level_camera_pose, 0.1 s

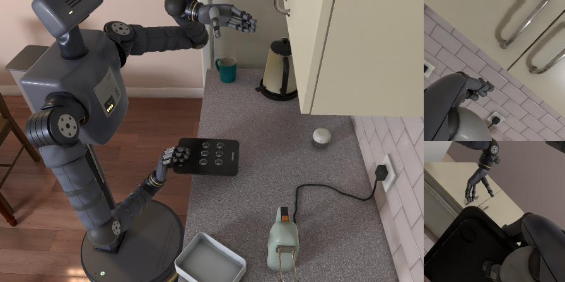R -119 948 848, 96 -27 -4, -25 -93 26, 9, tips 16 39 124, 20 64 125, 4 61 125, -12 58 122, -27 59 109. L 49 529 967, 44 19 -88, -90 5 -44, 96, tips 15 12 123, 21 -106 124, 4 -106 125, -13 -107 122, -28 -104 102. Camera 1014, -3 72 70, 100 4 0
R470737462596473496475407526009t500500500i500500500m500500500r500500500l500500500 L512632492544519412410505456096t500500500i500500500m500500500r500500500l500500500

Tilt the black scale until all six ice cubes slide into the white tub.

R471735450596472496474407527000t499522490i500488495m500493496r500497499l500500499
